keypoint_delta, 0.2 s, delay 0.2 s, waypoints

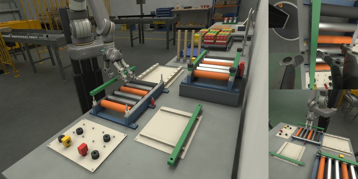R -143 396 960, 6 100 -5, 85 -8 -52, 13, tips 0 -18 175, 30 94 177, 0 18 177, -30 95 176. Base. Camera 538, -4 45 89, 100 8 0

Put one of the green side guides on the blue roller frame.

R498512500511499493489501507t500521490i500501500m500467483r500501500
